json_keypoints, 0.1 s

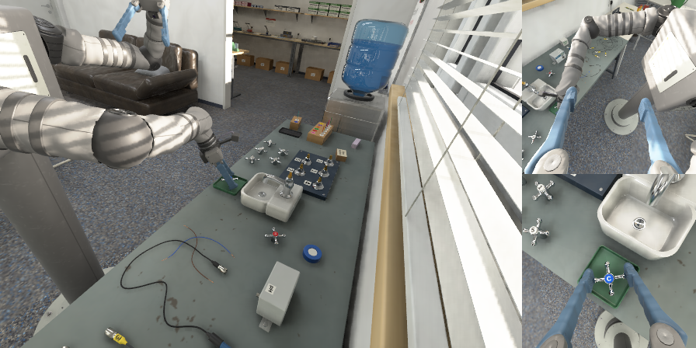R 613 53 31, 45 4 -89, 12 -99 1, 60. L 350 172 457, -13 -74 -66, -98 18 -1, 124. Camera 563 -658 555, 18 80 -57, 98 -15 10
{"right": {"points": [559.0, 47.6, 137.9, 608.8, 92.4, 30.6, 618.1, 13.0, 31.5]}, "left": {"points": [366.2, 260.1, 537.0, 279.7, 185.0, 456.7, 421.2, 158.4, 458.2]}}

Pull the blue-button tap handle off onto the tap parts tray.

{"right": {"points": [559.5, 48.3, 131.9, 610.5, 83.5, 24.8, 617.6, 23.5, 25.4]}, "left": {"points": [366.2, 260.1, 537.1, 279.7, 185.0, 456.8, 421.2, 158.4, 458.3]}}
